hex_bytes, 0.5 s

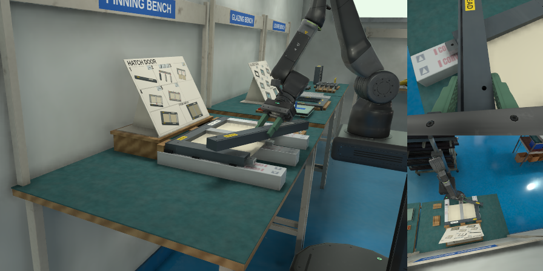R 215 292 1102, -56 67 -49, -66 -1 75, 45. Base. Camera 1202, 1 28 96, 100 -4 0

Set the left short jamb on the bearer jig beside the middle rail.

4D26894EBB2A805542AFB800800800
